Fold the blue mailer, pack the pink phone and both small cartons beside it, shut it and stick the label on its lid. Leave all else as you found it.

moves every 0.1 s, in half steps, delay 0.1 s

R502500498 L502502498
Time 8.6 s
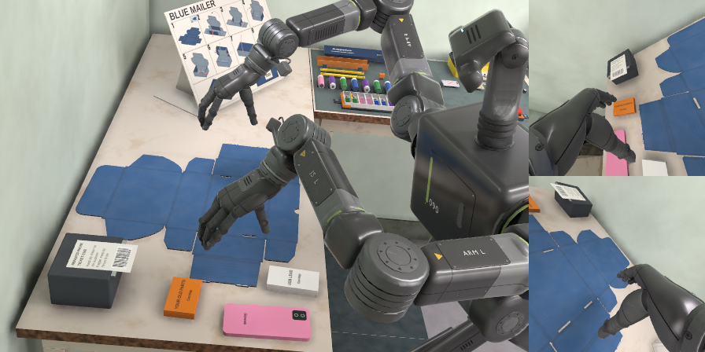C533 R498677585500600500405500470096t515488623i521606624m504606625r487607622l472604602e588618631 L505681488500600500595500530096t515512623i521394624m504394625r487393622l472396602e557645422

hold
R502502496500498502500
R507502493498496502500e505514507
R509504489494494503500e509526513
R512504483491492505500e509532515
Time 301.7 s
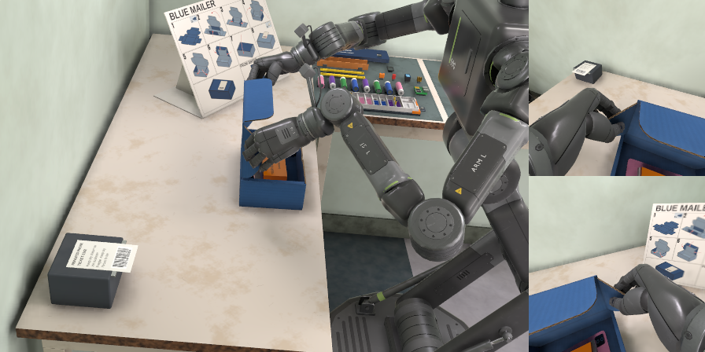C533 R512674614463577448419500558000t515541625i521555626m504554625r487551621l472551609e590654691 L512674549463577552582500557000t516461624i521447626m505448625r487449621l472451610e593665478

L500502498
hold
hold
Rt500509497i500495498m500498499 Lt501493498i499506498
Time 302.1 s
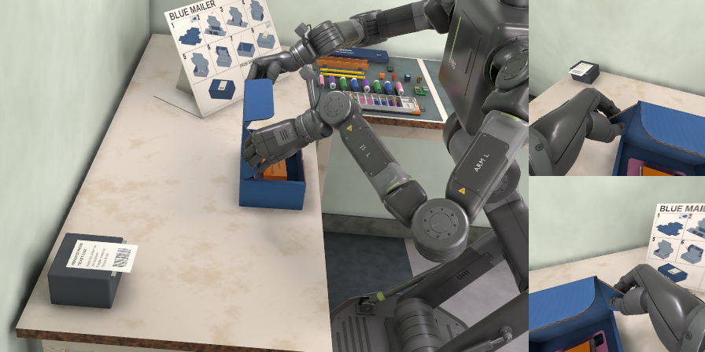C533 R512674615464577447417500556000t515541625i521555626m504554625r487551621l472551609e591653692 L512674549465576554583500555000t516461624i521447626m505448625r487449621l472451610e594664476

Rt500503499i500498499m500499500 Lt500498499i500502499m500501499
Rt500499500i500501500m500501500r500501500 Lt500501500i500499500m500499500r500499500
Rt500499500i500501500r500502500l500502500 Lt500501500i500498500m500498500r500498500l500498500
Rt500498500i500502500m500502500r500503500l500503500 Lt500502500i500498500m500498500r500497500l500497500
R500502500t500498500i500502500m500503500r500503500l500504500 Lt500502500i500498500m500497500r500497500l500496500
Rt500494500i500506500m500506500r500507500l500506500 Lt500506500i500493500m500493500r500493500l500494500
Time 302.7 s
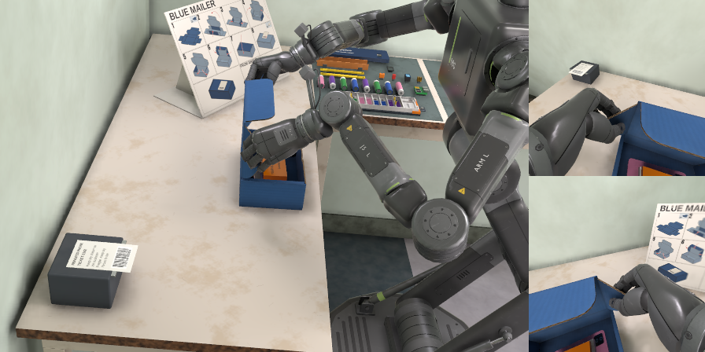C533 R512674614464577447417500556002t515539625i521557626m504555625r487553621l472553609e591653692 L512674549465576554583500555003t515463624i521445626m505446625r487447621l472449610e594664476

Rt500489500i500509500m500511500r500508500l500512500 Lt500511500i500488500m500487500r501491500l500482500
Rt500485500i500513500m500514500r500514500l500516500 Lt500515501i500484500m500487500r501488500l500480500
Rt500487500i500511500m500511500l500513500 L500502500t500511501m500488500r500490500l500487500
Rr500510500l501510500 Lt500505500i500494500r500490501l500492499
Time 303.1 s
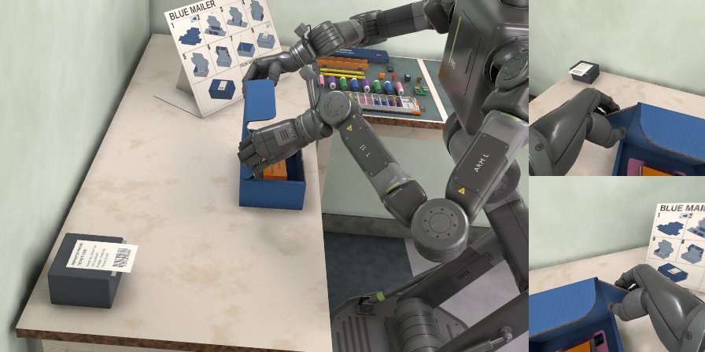C533 R512674614464577447417500556022t515529625i521566626m504566625r487563621l472565609e591653692 L512674549465576554583500555025t515473624i521434626m505434625r488437621l472433610e594664476

Lt500501500
Rm500501500l500503500
hold
hold
hold
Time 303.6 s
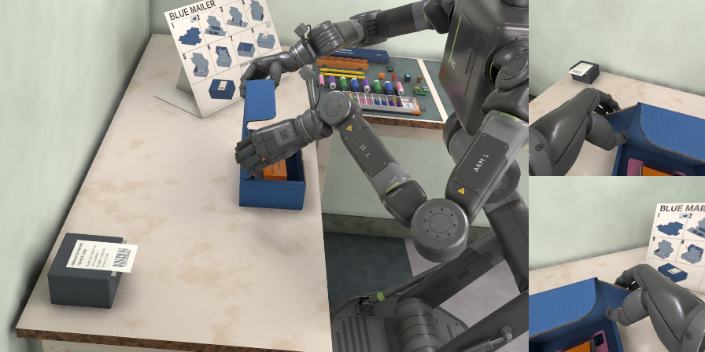C533 R512674614464577447417500556037t515521625i521573626m504573625r487573622l472575609e591653692 L512674549465576554583500555037t515479625i521428626m505427625r488427622l472425609e594664476

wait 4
R502498502 L502498498500502500500
R507484515500496500500 L508482485500504500500
R513466527500492500500 L513466471500506500500
R518454538500490500500 L516454463500510500500
R520452540500488500500 L518452460498512502500
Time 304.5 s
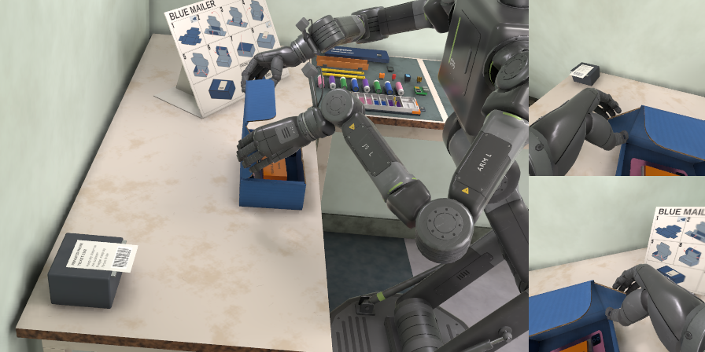C533 R513670617466577446416500553037t515521625i521573626m504573625r487573622l472575609e592650695 L513670546466577555585500553037t515479625i521428626m505427625r488427622l472425609e595661473

R518464538502484504500 L518464462496516504500
R517482532505478507500 L517482468496522504500
R519498528507472507500 L519498470493528505500
R519506528509468507500 L519506472491532509500
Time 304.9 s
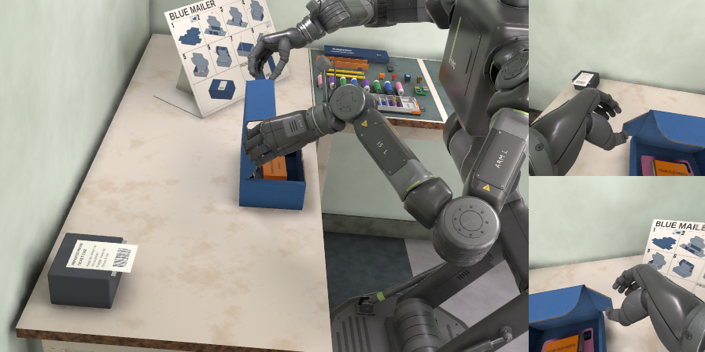C533 R517663625471577444410497543037t515521625i521573626m504573625r487573622l472575609e600642704 L517663538471577557591503542037t515479625i521428626m505427625r488427622l472425609e600653463

R519510528511466509500 L519510474489534511500
R517510528511466509500 L519512472489534509500
R518510526509468509500 L519510474491534509500
R518510526509468509500 L517512474491534509500
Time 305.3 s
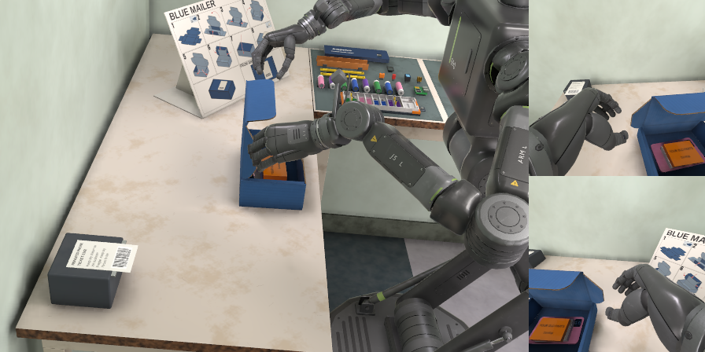C533 R521664631480580444403489519037t515521625i521573626m504573625r487573622l472575609e609635711 L521664533480580556598511518037t515479625i521428626m505427625r488427622l472425609e609645454

R520512526511466509500 L517510474491532509500
R520510526511466509500 L519510474491532509500
R518510526509466511500 L519510474489534511500
R518510526509466511500 L517510474489534511500
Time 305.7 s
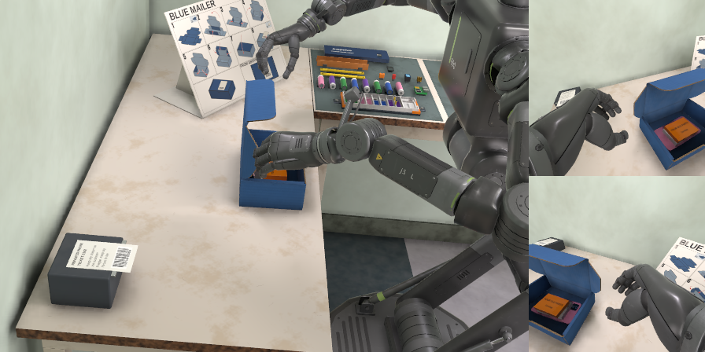C533 R526666637488583446402482494037t515521625i521573626m504573625r487573622l472575609e616628715 L525666527488583555598519493037t515479625i521428626m505427625r488427622l472425609e616636449

R518510526511468509500 L517510474489532509500
R518510524511468509500 L516510476491532509500
R516508520509472509500 L516508479493528509500
R513506513505478507500 L512506485493522507500
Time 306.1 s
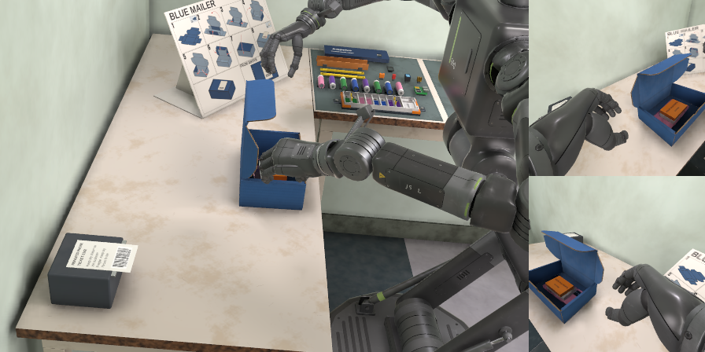C533 R530668642494586450408476469037t515521625i521573626m504573625r487573622l472575609e620624716 L529668521495586550592524469037t515479625i521428626m505427625r488427622l472425609e620630447

R507504507 L507506493
R502504502502496500500
R500502500
hold
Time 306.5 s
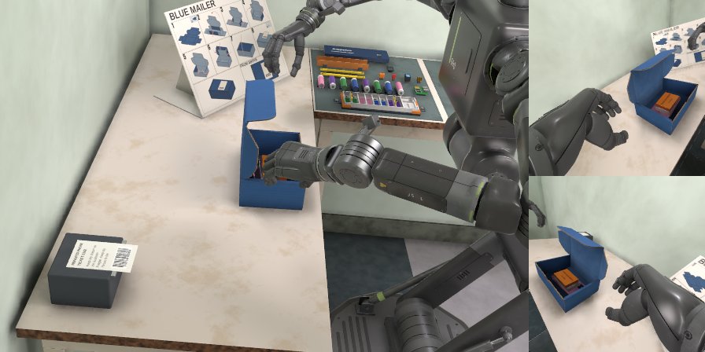C533 R531668645496587452412474460037t515521625i521573626m504573625r487573622l472575609e621624717 L531669519496588548587526459037t515479625i521428626m505427625r488427622l472425609e621630446

L500500500
hold
R500504500
hold
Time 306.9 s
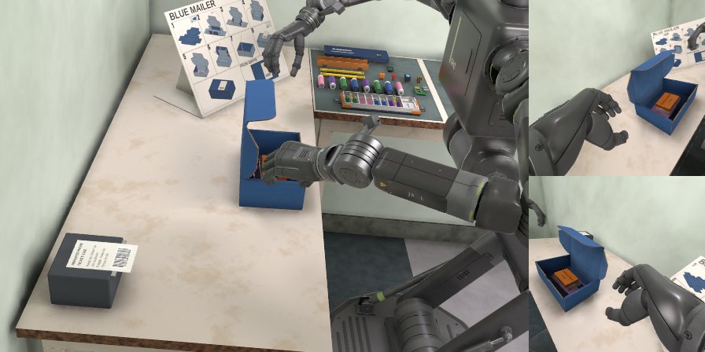C533 R531668644496588452412474460037t515521625i521573626m504573625r487573622l472575609e621624717 L531669519497588548588526459037t515479625i521428626m505427625r488427622l472425609e621630446

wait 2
Lt504498500i500496500
Lt527486498i501477499m499487503r500495501l500499500
Lt548465486i503456492m499461502r499481502l497490499
L500502500500502500500t547446469i505440475m500442492r496451493l492473493
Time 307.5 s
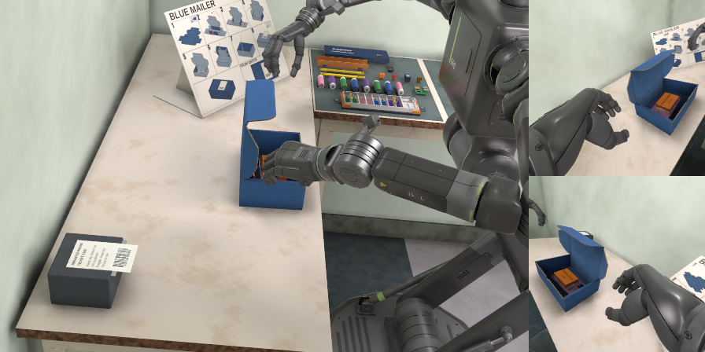C533 R531669644496588452412474460037t515521625i521573626m504573625r487573622l472575609e621624717 L531668519497588548588526459038t523476625i522421626m504424626r488426622l472425609e621630446

Lt522437457m501440478r495438478l490460483
Lt495449461i502478484m501463480r496455478l492465479
Lt486471478i501491491r499479485l496481485
Li500494494m500492492r500491491l498492492
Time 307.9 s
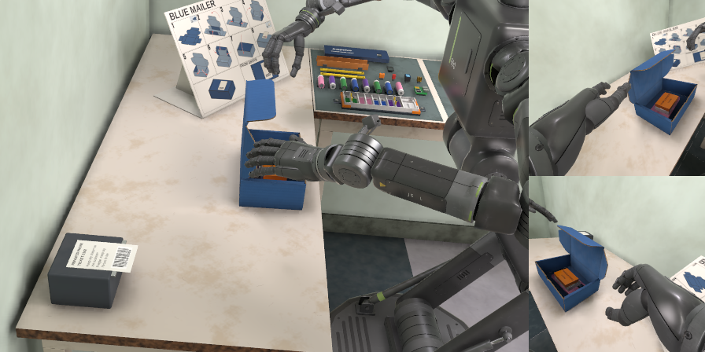C533 R531669644496588452412474460037t515521625i521573626m504573625r487573622l472575609e621624717 L531668519497588548587526458034t569409582i526362603m504356611r483364607l462386594e620630446

Lt494496498m500494494l499496496
Rt505502500i500504500m500501500 Lt496498500
Rt529516497i501522499m500512502r500505501l500501500 Lm500497498l500499498
Rt548537485i503542492m500532503r499524501l497509499 Ll500499498
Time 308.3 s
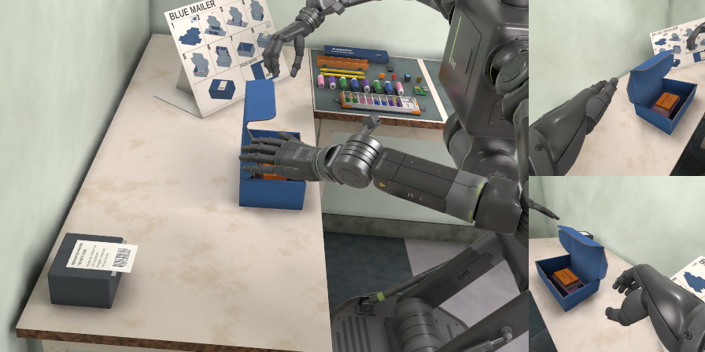C533 R531669644496588452412474460037t516521625i521574626m504573625r487573622l472575609e621624717 L531669519497588548587526458030t557397574i527356597m505348603r483356598l460377585e620630446

Rt547555468i505560475m500564488r497546495l494521495
Rt520562457i504543477m500564477r496558481l490536486 Lm500500499l500499498
Rt494550463i503523483m500546474r497541480l491537479 Lm500499498
Rt486529478i501508492r499521485l494525482
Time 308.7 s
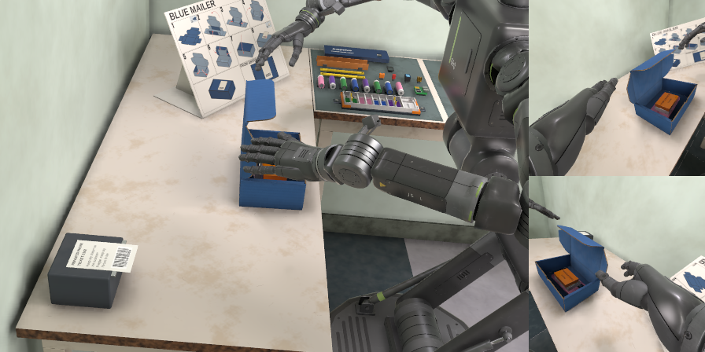C533 R531669644496588452412474460044t572574596i525633607m504634618r484619617l466597605e621624717 L531669519497588548587526458030t556396575i526356597m504346602r483355598l461378587e620630446

Rt490511491i501506494r499510491l498511489 Lm500499498l499498498
Rt494504499r499506494l499504495 Lm500498497
R496502496496502496500i500503497r499505495 L496502504502496496500l499498497
R489502491491508491500i500501499l500501499 L491502509507490489500m500497497l500498497
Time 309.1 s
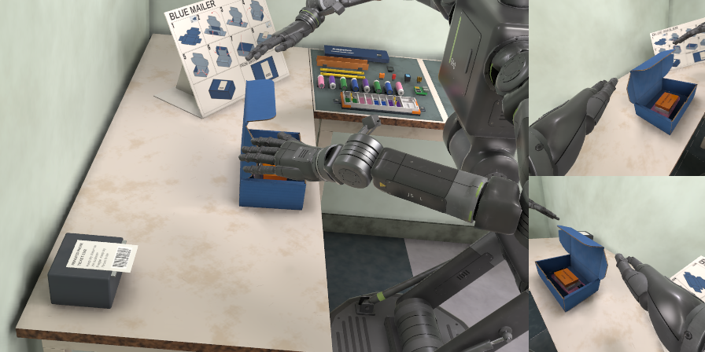C533 R531669644496588452412474460030t558603574i527642598m504653602r483643600l460622586e621624717 L531669519497588548587526458029t556396575i526356597m504349605r483355598l460377586e620630446

R481500484487516485500t499501499 L484500517514484483500l500500499
R478498480484522478500 L478500520518478480500m500497496l500501500
R476498478482522476500e471506491 L476498522518476476500m500498497l500501501e473512509
R474500475480522476500 L478498524518476476500m500500499
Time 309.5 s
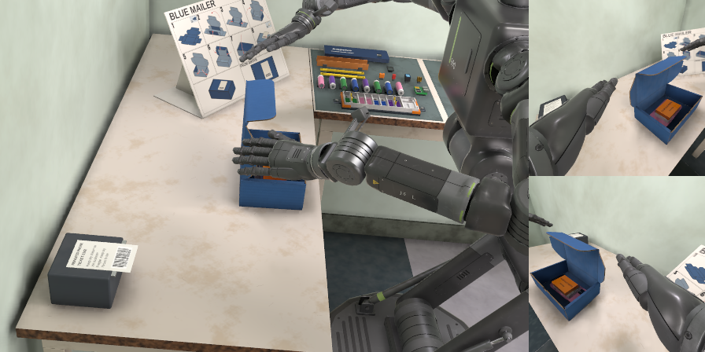C533 R528668641500583445406481471029t556604574i527643597m504653602r482645597l460623585e617626716 L528668522501583556594519471030t556396575i526356597m504346602r483355598l460377585e617633448

R474498477480524476500 L478498524518476476500
R476498478480524476500 L478500524518476476500m500501501
R476498476480524476500 L477498526518476476500
R474500477482524476500 L478498524520476476500
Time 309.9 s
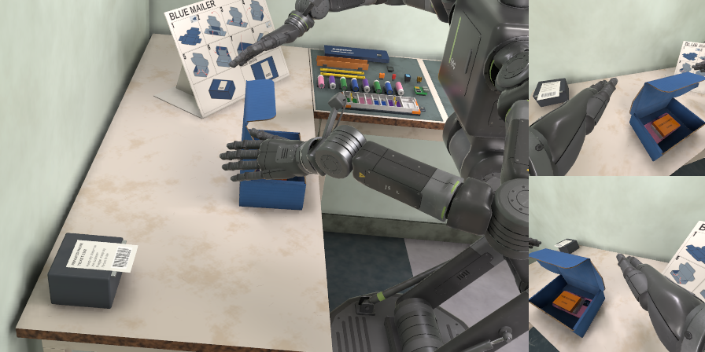C533 R523667636505574433401496489029t555604574i527643597m504653602r482645597l460623585e611628713 L523667528504574567599504490030t556396575i526356597m504347601r483355598l460377585e611636450

R474500477482524476500 L478500524520476476500
R476498476480522476500 L478500524518476476500
R478498476480522476500 L480500524518476476500
R478500478480524474500 L479500526518476476500
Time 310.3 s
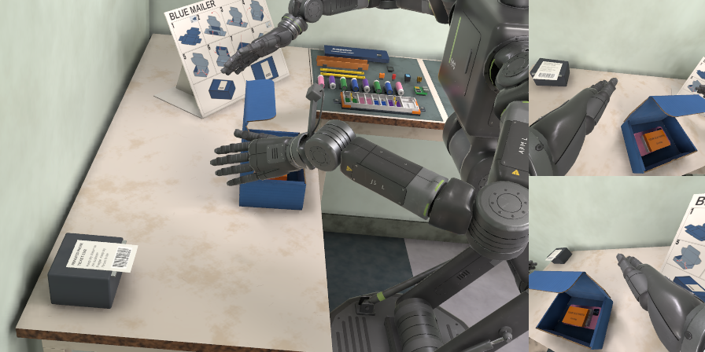C533 R517666630505563422401514506029t555604574i527643597m504653602r482645597l460623585e605631711 L518666533504562578599486507030t556396575i526356597m504347602r483355598l460377585e606640454

R478500476480524474500 L479498526518476476500
R476500476482524476500 L478498524518476476500
R476500476482524476500 L480500524518474476500
R478498476480524476500 L479500526520474476500
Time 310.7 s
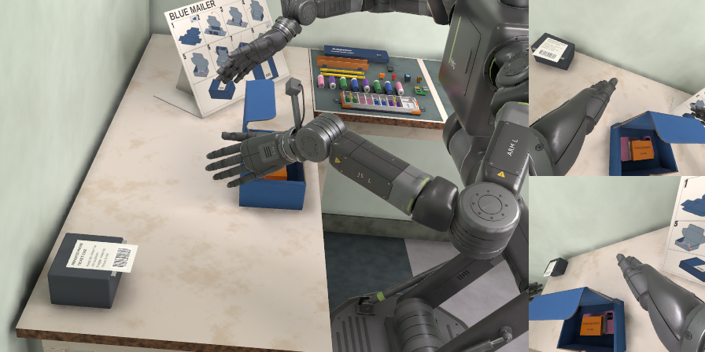C533 R512665625501551414408534519029t555604574i527643597m504653602r482645597l460623585e599633707 L513665539500551586592466520030t556396575i526356597m504347602r483355598l460377585e601643457

R478498476480524476500 L481498526520476476500
R478498476480524476500 L481498526518476476500
R487498467484520480500 L487498531516480479500
R501500454487514485500 L500500544514484485500
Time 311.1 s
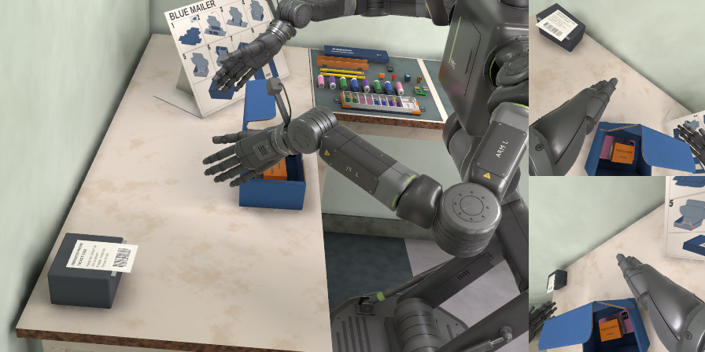C533 R507664619493538408420553528029t555604574i527643597m504653602r482645597l460623585e594636704 L508664545491538592579447530030t556396575i526356597m504347602r483355598l460377585e596647462

R515502445493508491500 L513500554507490491500
R524502444 L523502556502496496500
R531502449500506500500e489506489 L531502555502494500500e490514517
R537504453500514504500 L535506550500488504500e499520514
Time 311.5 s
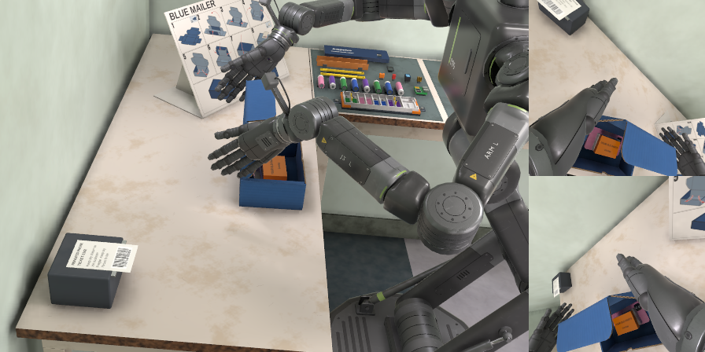C533 R509664608489533406427561530029t555604574i527643597m504653602r482645597l460623585e590638700 L510664555486533593572439532030t556396575i526356597m504347602r483355598l460377585e592650467

R536504457499520508500 L536504544499480506500e500528518
R534506457497522508500 L534504546501478508500
R524504456497522508500 L526504545503478508500
R516504459497520508500 L516506542503480508500l500501501
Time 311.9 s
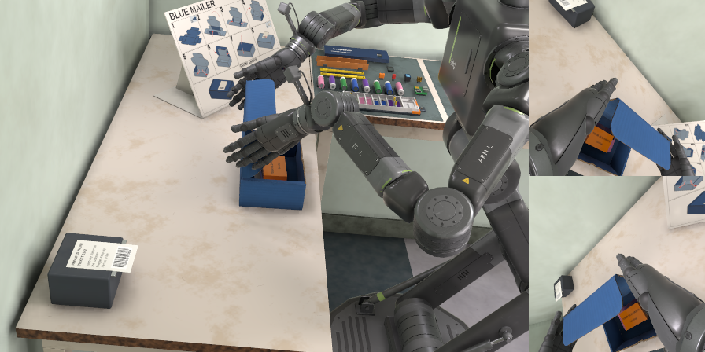C533 R516665599476532409429558539029t555604574i527643597m504654602r482645597l460623585e589643697 L516664565473533591570442542030t556396575i526356597m504347602r483355598l460377584e591656471

R509504467497514506500 L511504531503486506500
L506504517l500501502
R503502494498502500500
L502502504502500500500l500502503
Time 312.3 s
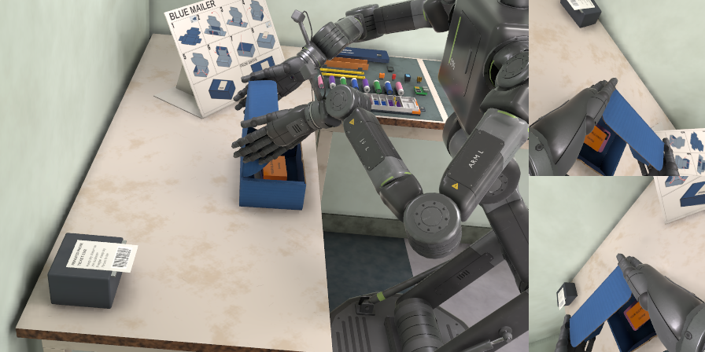C533 R518665593465531412431555547029t555604574i527643597m504654602r482646596l460625583e587650692 L518665571462530587568445548030t556396575i526356597m504347602r483354596l460376583e591662477

Rt500500501l500497503 Lr499501502l500503504
hold
Rr501498502l500497504 Lt500500499l500503504
Rt498500500l500497503 Ll501505505
